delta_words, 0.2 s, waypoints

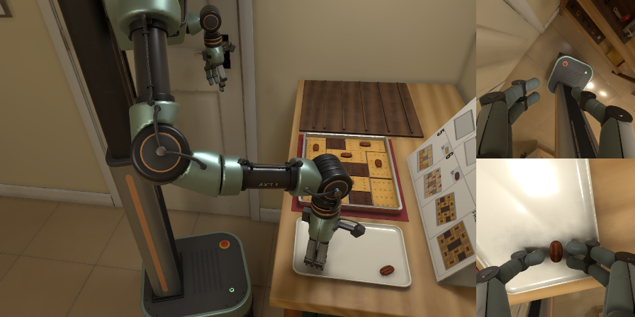R 143 718 535, 0 100 0, -42 0 -91, 27, tips 0 -23 129, 12 21 130, -12 21 131. L -114 631 1231, 0 100 0, 48 0 -88, 45, tips 0 32 145, 12 -30 146, -12 -30 146. Base. Camera 728, -4 62 78, 100 6 0

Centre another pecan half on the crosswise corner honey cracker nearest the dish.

R left 1 down 3 cw 1 close 1t500500500i500500500m500500500 L right 0 tipaway 0 open 1i500500500m500500500 B500500500
